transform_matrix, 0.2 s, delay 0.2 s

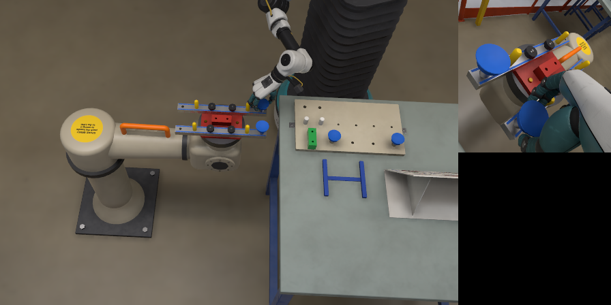R 362 -572 937, -1 1 -100, 9 -100 -1, 43, tips 14 18 124, 24 75 125, 6 76 125, -10 43 56, -22 42 51. Base. Camera 1327 -1050 2524, -44 16 -88, 30 95 2
matrix: 0.996 0.089 -0.006 0.362 0.089 -0.996 0.013 -0.572 -0.005 -0.013 -1.000 0.937; gripper: 0.043; thumb: 0.014 0.018 0.124; index: 0.024 0.075 0.125; middle: 0.006 0.076 0.125; ring: -0.010 0.043 0.056; little: -0.022 0.042 0.051
base: 0.000 0.000 0.000

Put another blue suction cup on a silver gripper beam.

matrix: 0.983 0.183 -0.007 0.373 0.183 -0.983 0.014 -0.560 -0.004 -0.015 -1.000 0.961; gripper: 0.057; thumb: 0.015 0.011 0.124; index: 0.024 0.083 0.125; middle: 0.007 0.082 0.125; ring: -0.010 0.040 0.062; little: -0.022 0.040 0.056
